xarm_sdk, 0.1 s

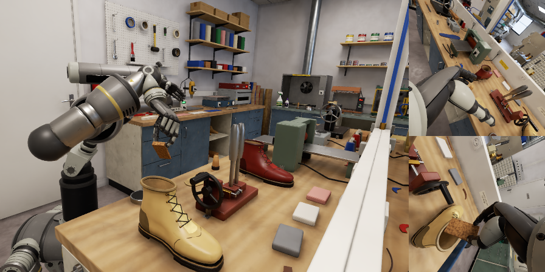R 451 -518 265, -24 -32 -92, 83 -55 -3, 15, tips 13 19 104, 15 55 105, 5 38 53, -9 36 47, -18 35 43. L 490 47 363, 22 -89 -39, -89 -35 30, 81, tips 13 10 103, 18 -89 104, 3 -89 105, -11 -90 102, -24 -88 86. Camera 473 -1162 441, 14 96 -23, 99 -13 5
right.set_servo_cartesian([450.8, -518.0, 264.7, -178.4, 23.5, 57.2])
right.set_gripper_position(156)
right.move_thumb(12.5, 19.2, 104.3)
right.move_index(14.6, 55.3, 104.6)
right.move_middle(5.1, 37.9, 52.6)
right.move_ring(-8.8, 36.2, 46.6)
right.move_little(-18.4, 35.1, 42.6)
left.set_servo_cartesian([490.4, 46.8, 363.2, 142.2, -60.4, -34.3])
left.set_gripper_position(850)
left.move_thumb(12.6, 10.3, 103.3)
left.move_index(17.7, -89.0, 104.3)
left.move_middle(3.3, -89.5, 105.3)
left.move_ring(-10.6, -90.1, 102.1)
left.move_little(-23.6, -87.9, 85.7)

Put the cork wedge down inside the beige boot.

right.set_servo_cartesian([441.4, -549.0, 262.3, -179.8, 29.0, 54.6])
right.set_gripper_position(0)
right.move_thumb(17.1, 41.2, 97.3)
right.move_index(15.4, 38.0, 98.6)
right.move_ring(-9.0, 36.5, 46.3)
right.move_little(-18.1, 35.1, 42.6)
left.set_servo_cartesian([490.1, 46.8, 363.7, 142.2, -60.4, -34.3])
